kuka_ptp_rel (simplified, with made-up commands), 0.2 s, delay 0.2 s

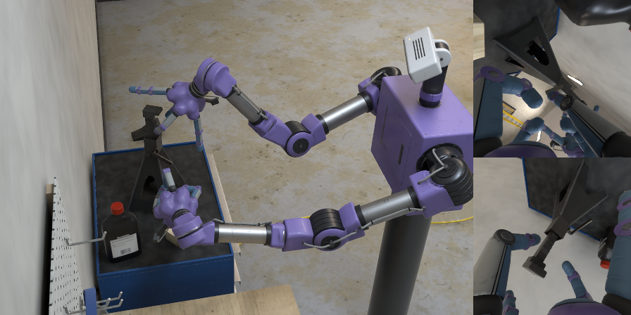R joints 65 -13 76 19 -131 -23, 813 -218 356, 59 -28 -76, 43 90 0, 70, tips 0 -45 179, 145 0 158, 0 45 179, -145 0 159. L joints 59 -4 39 -132 91 -15, 830 -53 210, 21 -96 -17, 98 22 0, 15, tips 0 0 179, 34 0 132, 0 -34 132, -34 0 132. Camera 839 1486 1508, -12 -78 -61, -99 16 0

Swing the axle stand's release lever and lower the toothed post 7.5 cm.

R: PTP_REL {A1 -1.12, A2 -0.93, A3 4.96, A4 4.44, A5 -5.29, A6 0.13}
R: GRIP(70.0)
R: SET_ring({ring_x -0.9, ring_y 0.0, ring_z -1.3})
L: PTP_REL {A1 0.15, A2 0.03, A3 -0.30, A4 0.08, A5 -0.04, A6 -0.14}
